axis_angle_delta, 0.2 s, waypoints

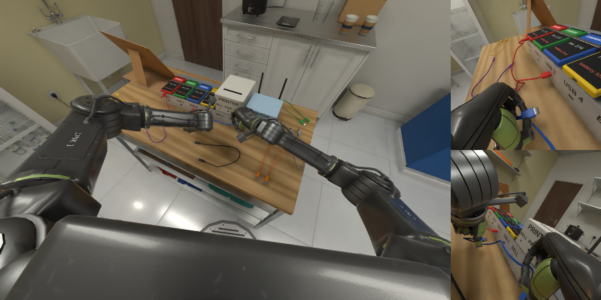R 564 30 105, 33 41 -85, 76 42 50, 0, tips 18 36 106, 20 49 107, 7 45 63, -10 43 56, -22 42 51. L 585 207 30, 38 -11 -92, -31 -95 -2, 3, tips 17 -33 107, 18 -58 108, 7 -46 63, -11 -43 56, -22 -42 51. Base. Head 7 57. Camera 94 9 603, 54 7 -84, 12 -99 0

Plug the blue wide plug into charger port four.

right position: 0.0 0.0 0.0; gripper: 0.0; thumb: 0.1 1.0 -0.5; index: 0.2 -1.0 -0.7; middle: 0.0 0.0 0.0; ring: 0.0 0.0 0.0; little: 0.1 -0.1 0.1
left position: 0.2 0.1 0.0; rotation: -0.49 0.76 0.43 3.8; gripper: 0.0; thumb: 0.4 -2.2 -1.3; index: 0.5 2.1 -1.5; middle: 0.0 0.0 0.0; ring: 0.0 0.0 0.0; little: 0.1 0.1 0.1
base: 0.0 0.0 0.0
